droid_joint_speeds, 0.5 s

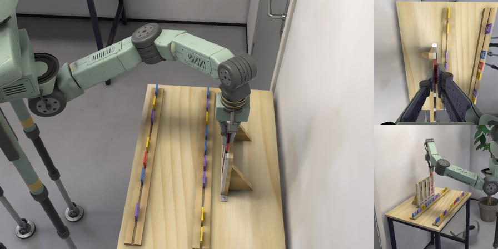R joints -1 109 75 69 76 110 39, 690 -341 271, 0 0 -100, -92 39 0, 5. Torso joints 619. Base. Camera 367 -939 1156, 20 59 -78, 95 -32 0

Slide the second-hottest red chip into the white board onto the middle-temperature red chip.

[-0.01, -0.02, 0.01, 0.01, 0.01, -0.02, 0.00, 1.00, 0.000, 0.000, 0.000, 0.000]
